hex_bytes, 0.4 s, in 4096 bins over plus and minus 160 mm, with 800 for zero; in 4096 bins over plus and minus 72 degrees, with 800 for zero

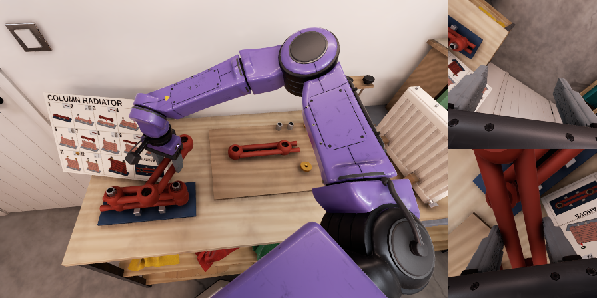R -165 526 358, 0 100 1, -92 0 38, 56. L -540 234 74, 0 100 0, -84 0 -54, 94. Base. Head -33 52. Camera 695, 0 79 62, 100 0 0

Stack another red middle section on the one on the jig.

9788D08058027FDA4387F800800800800800800000800800800800800
